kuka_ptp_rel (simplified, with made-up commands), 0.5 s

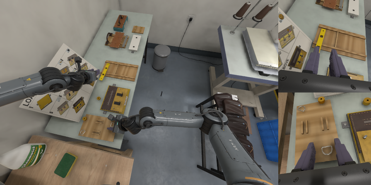R joints 52 17 -90 110 -36 -33 -113, 300 177 881, 8 70 -71, 99 -12 0, 46. L joints 104 60 -123 113 -30 -34 -56, 601 293 1002, 74 -5 -67, -7 -100 0, 27. Torso joints 440. Base. Camera 220 2 1550, 41 2 -91, 4 -100 0

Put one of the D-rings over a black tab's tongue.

R: PTP_REL {A1 -1.38, A2 -1.28, A3 -1.76, A4 -4.52, A5 3.34, A6 2.24, A7 -4.51}
